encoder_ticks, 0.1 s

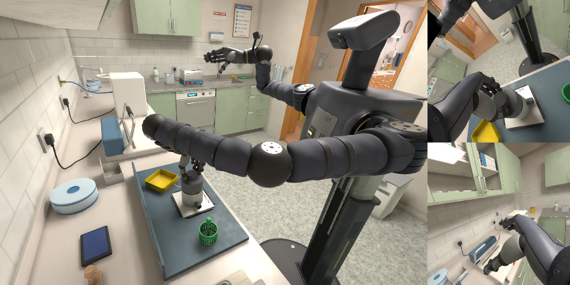R joints 72 76 -27 138 -134 89 -74, 480 -321 463, 81 28 -51, 52 -74 42, 96, tips 15 -12 123, 21 106 124, 4 106 125, -13 107 122, -28 104 102. L joints 86 12 -83 48 120 -102 -103, 565 51 142, 0 -1 -100, 81 59 -1, 38, tips 15 -20 125, 21 -72 126, 4 -73 125, -12 -74 122, -28 -78 110. Torso joints 743. Camera 541 604 550, -7 -89 -46, -100 6 4
2867,2910,1744,3622,520,3061,1211,96,15,-12,123,21,106,124,4,106,125,-13,107,122,-28,104,102,3032,2179,1105,2598,3410,886,881,38,15,-20,125,21,-72,126,4,-73,125,-12,-74,122,-28,-78,110,743

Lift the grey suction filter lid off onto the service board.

2867,2909,1744,3621,520,3060,1211,96,15,-12,123,21,106,124,4,106,125,-13,107,122,-28,104,102,3034,2171,1102,2585,3405,876,868,20,15,-24,125,21,-65,126,4,-68,125,-12,-69,122,-28,-76,110,743
